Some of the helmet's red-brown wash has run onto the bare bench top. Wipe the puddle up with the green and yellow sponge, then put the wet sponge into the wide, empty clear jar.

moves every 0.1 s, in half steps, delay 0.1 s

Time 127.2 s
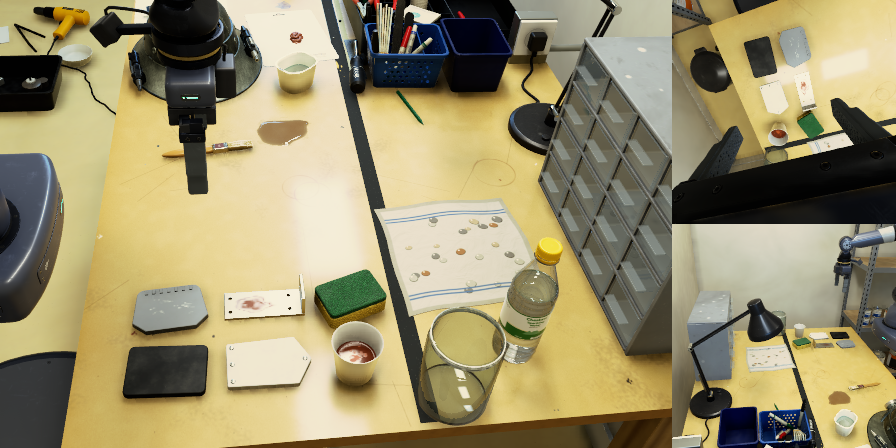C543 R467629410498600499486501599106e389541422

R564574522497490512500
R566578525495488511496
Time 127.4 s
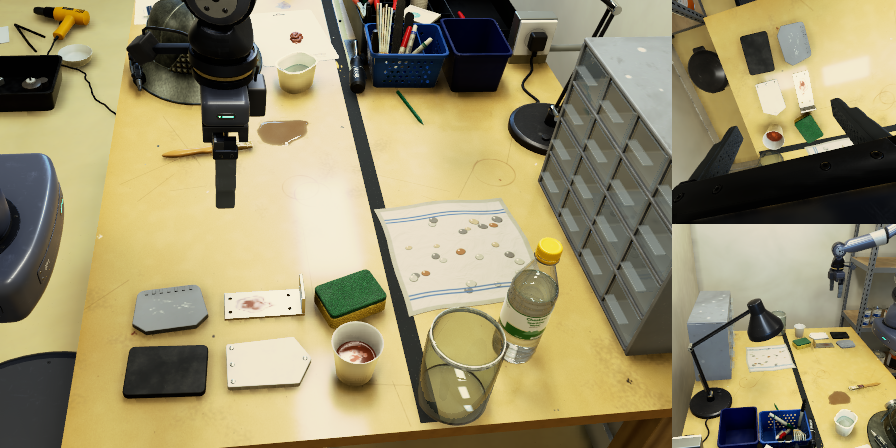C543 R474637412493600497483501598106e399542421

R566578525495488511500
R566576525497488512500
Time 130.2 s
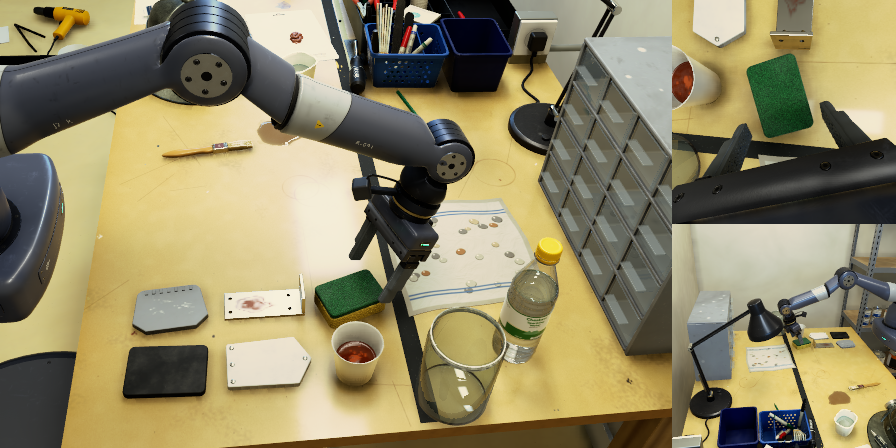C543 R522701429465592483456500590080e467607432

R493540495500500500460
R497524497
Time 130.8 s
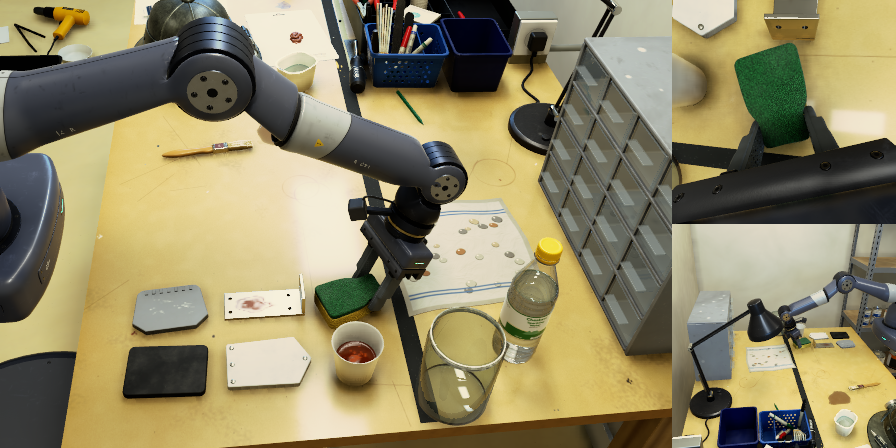C543 R521708428465592482455500589042e468613432

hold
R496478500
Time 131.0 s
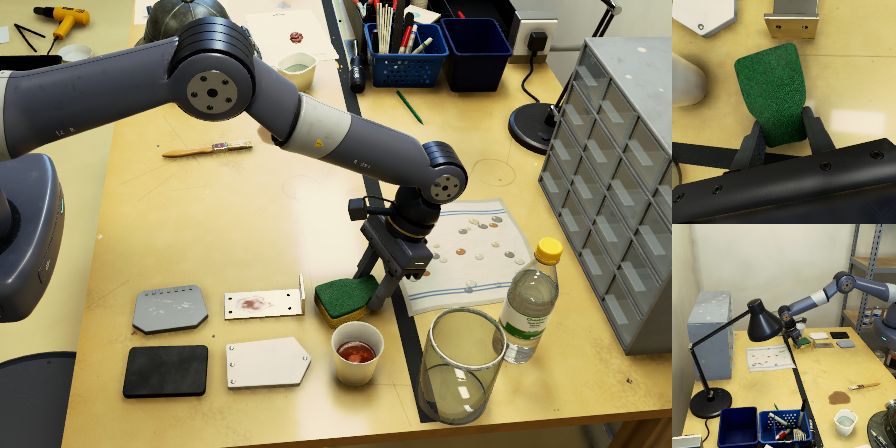C543 R521708428465592482455500589042e468613432

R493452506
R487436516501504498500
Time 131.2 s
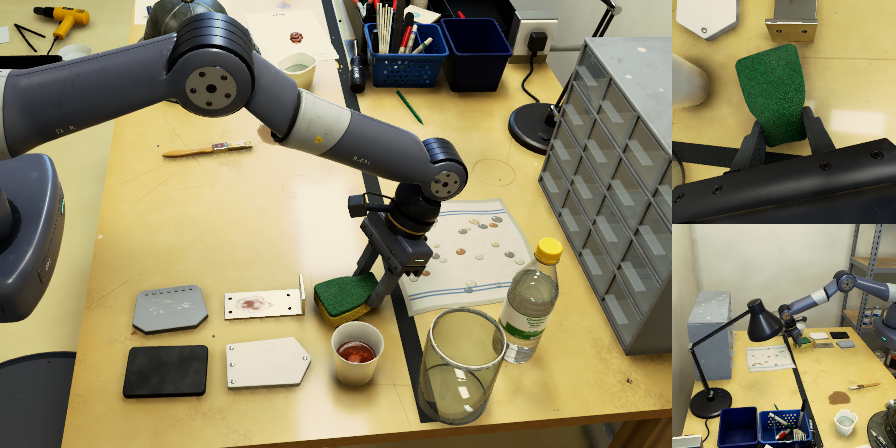C543 R521705428465592482455500589042e468611432

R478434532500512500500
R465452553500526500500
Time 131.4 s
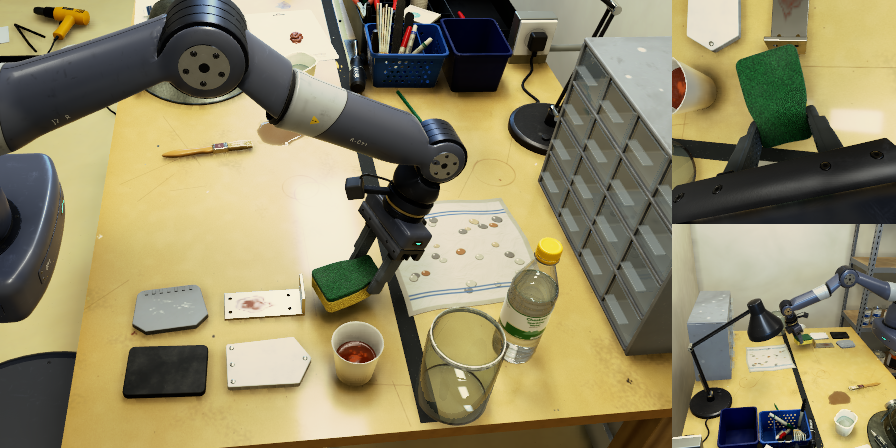C543 R519698431465592483457500590053e466605433

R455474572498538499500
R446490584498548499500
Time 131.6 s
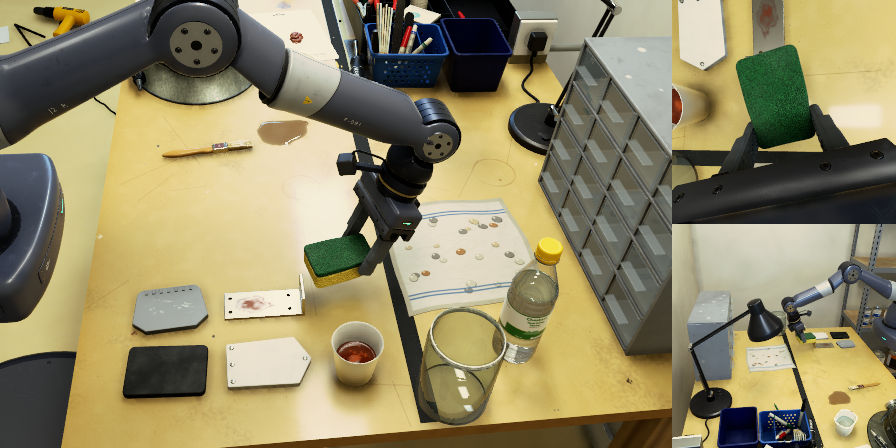C543 R515694438463592487468500595060e464600435

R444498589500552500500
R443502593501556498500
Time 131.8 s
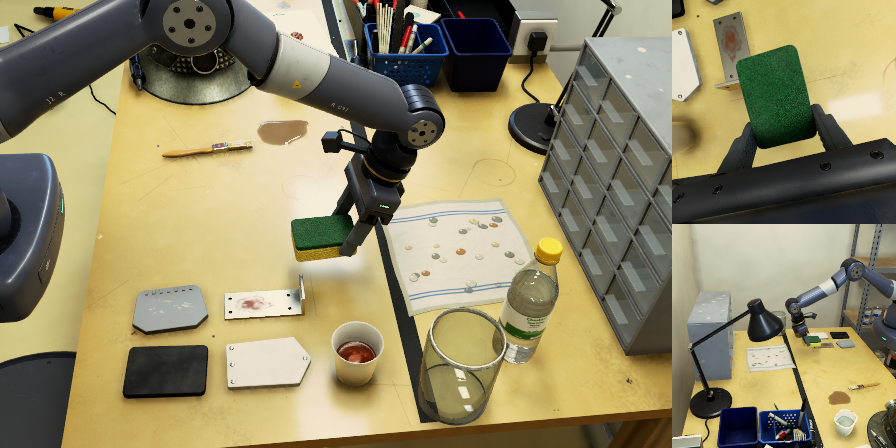C543 R510693447462592494486501599063e462595438

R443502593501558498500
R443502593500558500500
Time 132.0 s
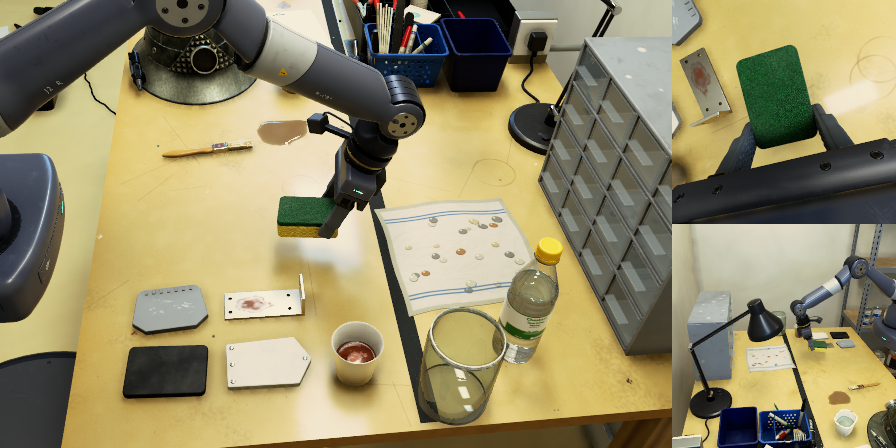C543 R504694458462593502507501600064e459591441

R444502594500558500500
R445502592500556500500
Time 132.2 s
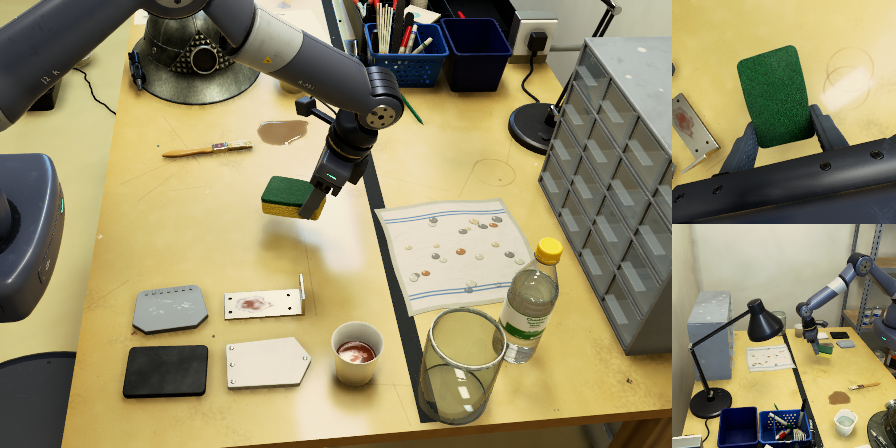C543 R498694468464593510529501596054e456587444

R446502590501556498500
R446502590501556498500
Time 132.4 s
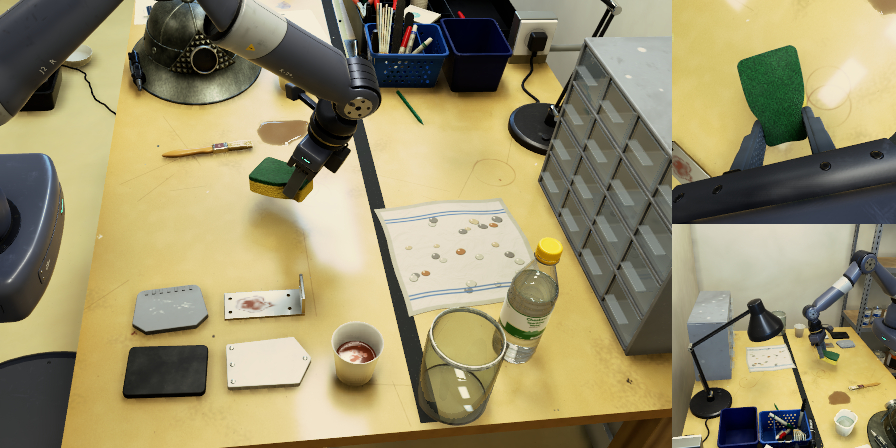C543 R492695478467593517548501588042e453584448

R448502591501556498500
R448502589501554498500
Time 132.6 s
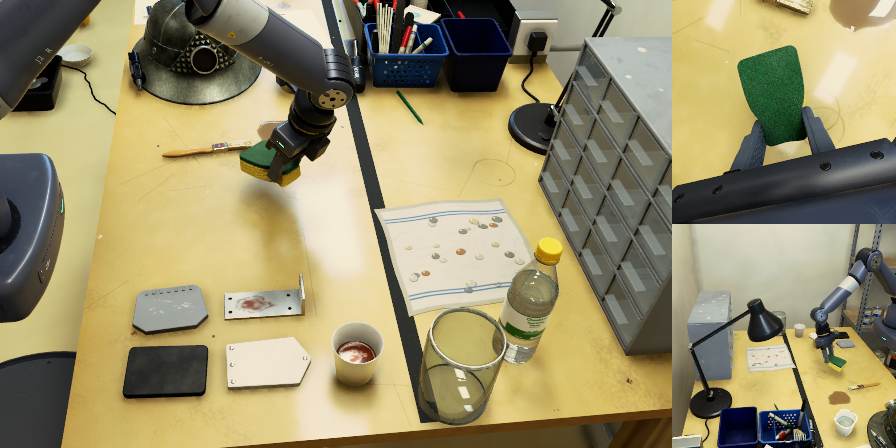C543 R486695489472593523566501575042e449580452

R446502590500550500500
R447504587502540501500
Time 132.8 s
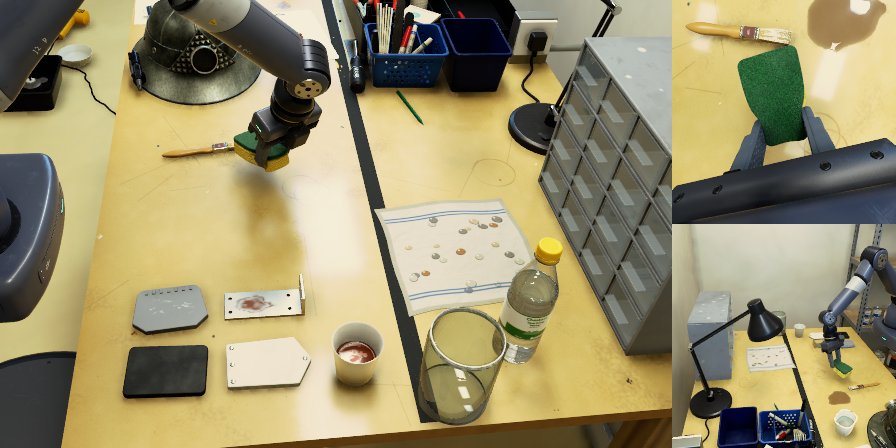C543 R480696499478593529580500561042e445577456

R450508581503528499500
R459508563501516498500
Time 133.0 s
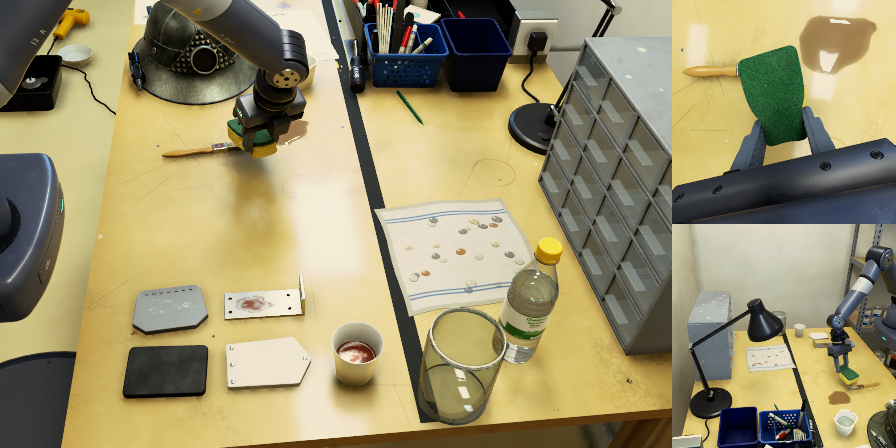C543 R475697508482593532587500549042e441576461

R472506543500506500500
R485502520
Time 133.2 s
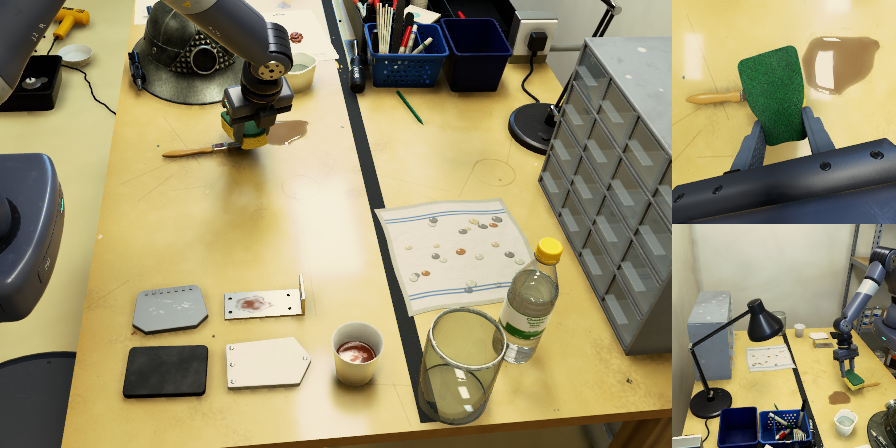C543 R471698515484593532589500545042e439576465

hold
R499498497
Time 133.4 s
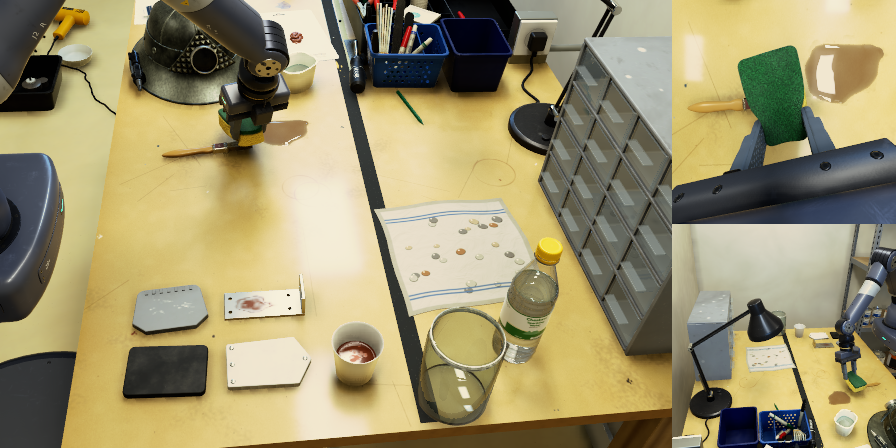C543 R470698517484593532589500545042e438576467

hold
hold
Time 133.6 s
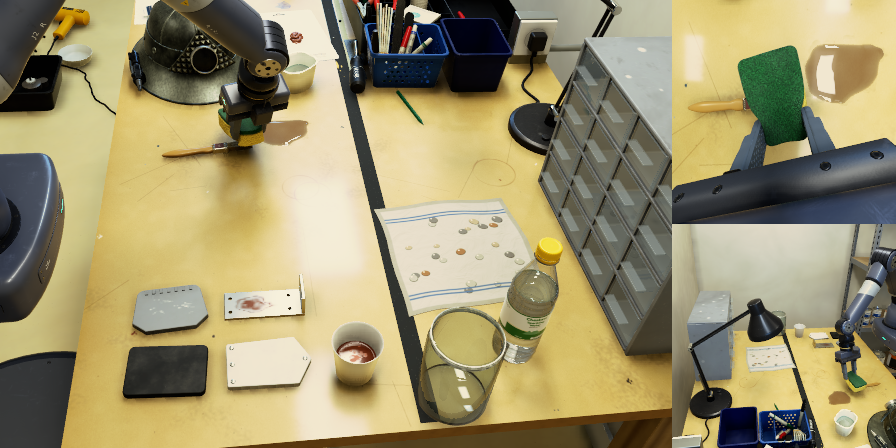C543 R470698517484593533589500545042e438576467

hold
R514500508
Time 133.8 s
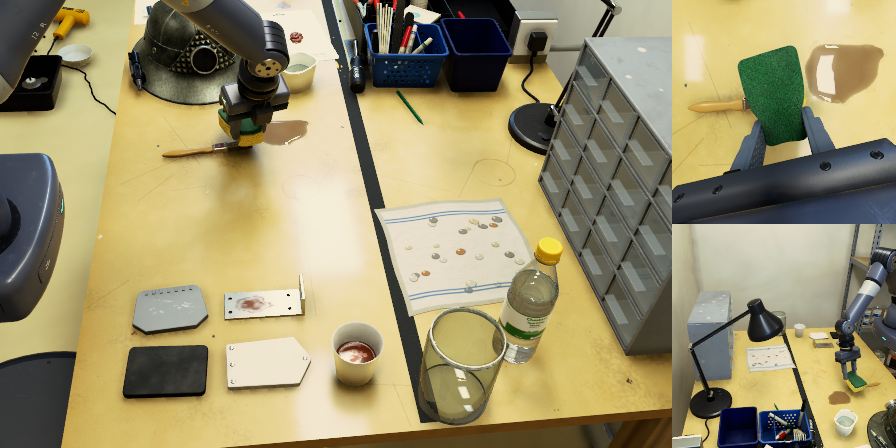C543 R470698517484593533589500545042e438576467

R529504518
R543508526
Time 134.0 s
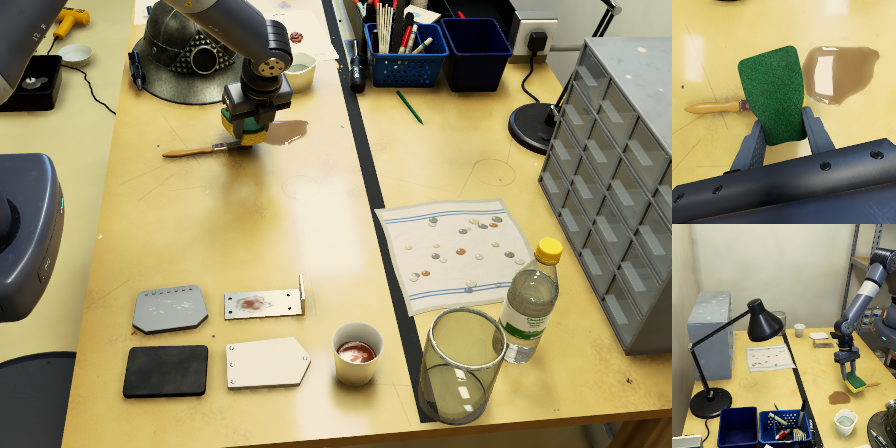C543 R472698518484593533589500545042e438577467

R548512530
R540522525
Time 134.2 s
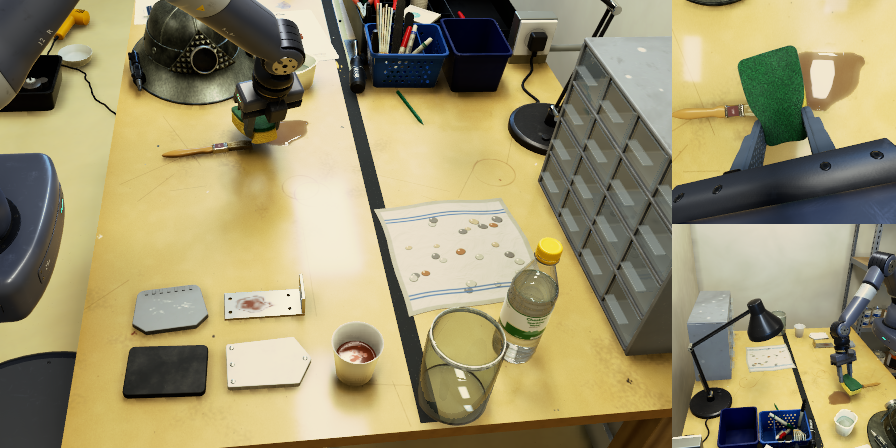C543 R477700521483593532589500545042e440581469

R524532514
R513536505
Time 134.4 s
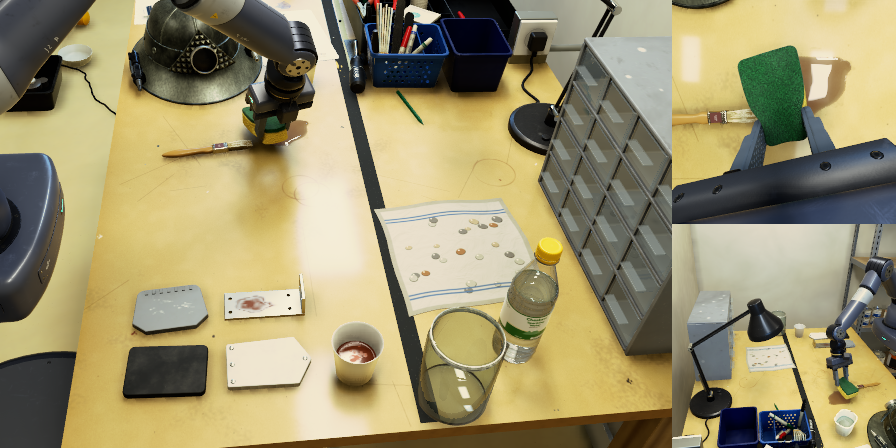C543 R481703524483593532589500545042e443586470

R507536503
R518522509
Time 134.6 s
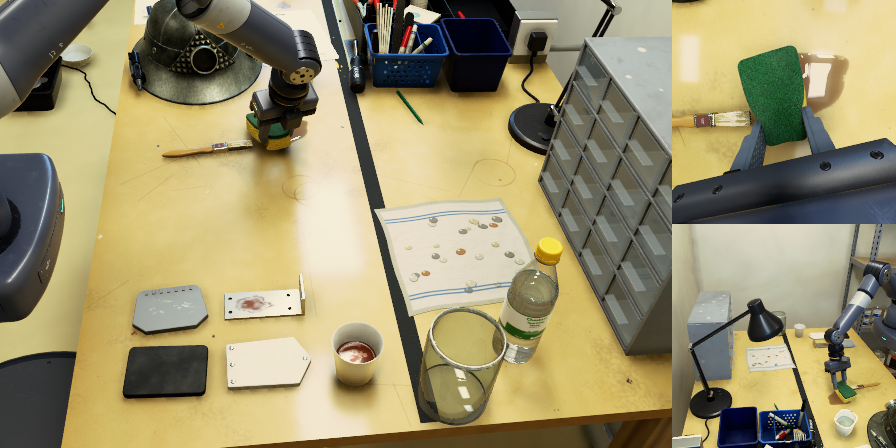C543 R483707525483593532589500545042e445590471

R534508516
R544502520
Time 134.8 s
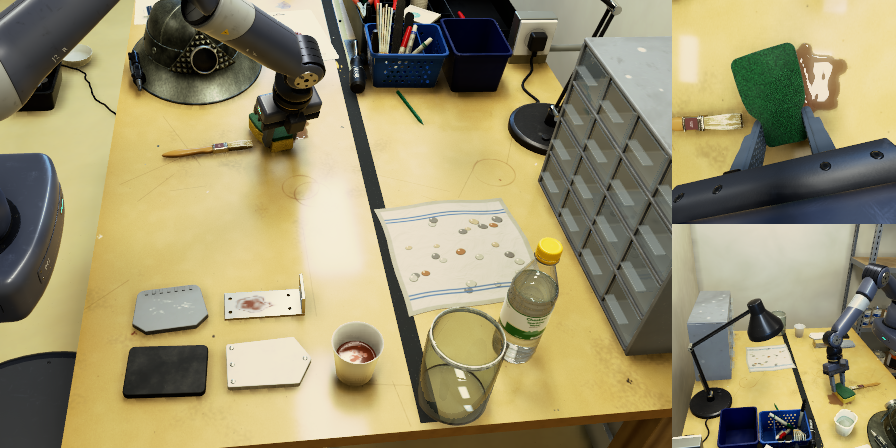C543 R485708526483593533589500545042e446593472

R545500523
R545500523
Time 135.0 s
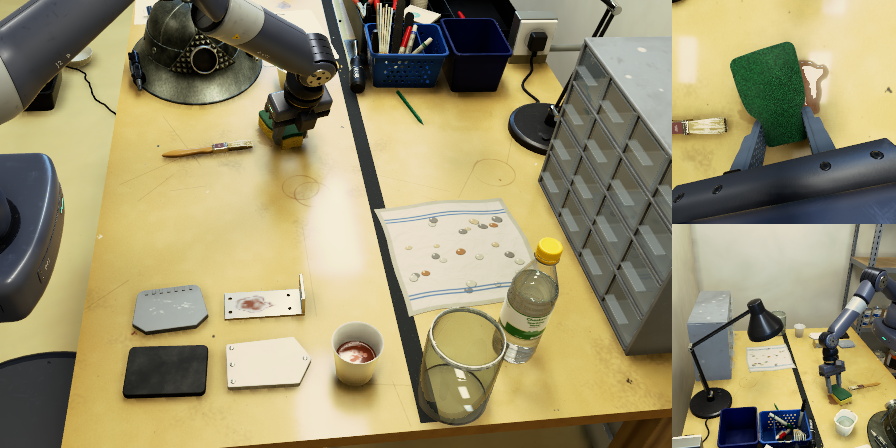C543 R490709528483593532589500545042e448596473

R543502522
R534502523
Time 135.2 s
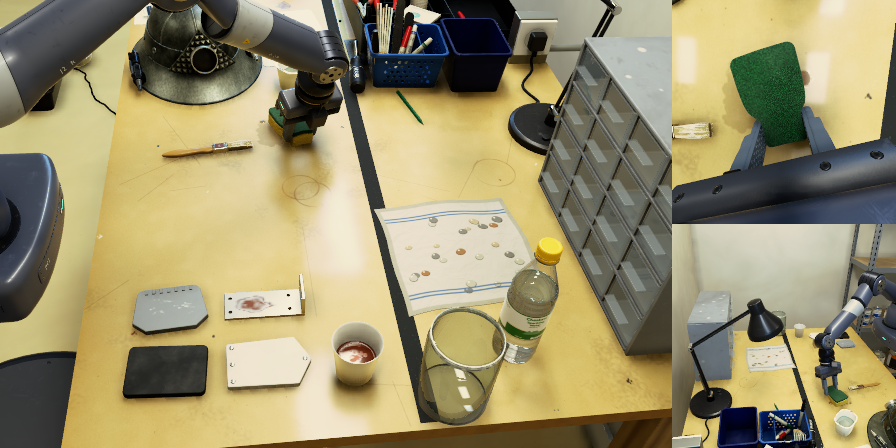C543 R495709531483593532589500545042e449601473

R519500523
R492500514
